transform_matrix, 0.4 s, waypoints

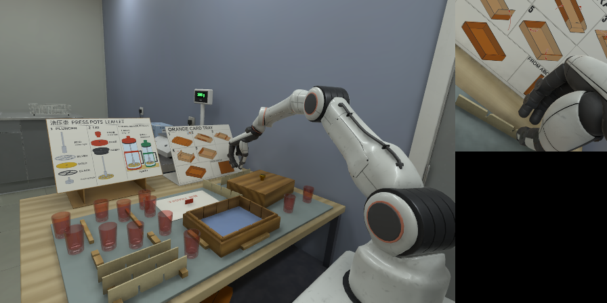R 811 -296 943, 0 0 -100, 100 9 0, 14, tips 21 49 177, 33 84 178, 9 84 178, -14 57 94, -30 55 85. Base. Camera 3 530 1278, 71 -66 -23, -67 -74 6
matrix: -0.094 0.996 -0.003 0.811 0.996 0.094 -0.001 -0.296 -0.001 -0.003 -1.000 0.943; gripper: 0.014; thumb: 0.021 0.049 0.177; index: 0.033 0.084 0.178; middle: 0.009 0.084 0.178; ring: -0.014 0.057 0.094; little: -0.030 0.055 0.085
base: 0.000 0.000 0.000

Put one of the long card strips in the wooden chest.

matrix: -0.103 0.995 0.002 0.811 0.995 0.103 0.003 -0.295 0.003 0.002 -1.000 0.913; thumb: 0.021 0.049 0.176; middle: 0.009 0.084 0.177; ring: -0.014 0.057 0.095
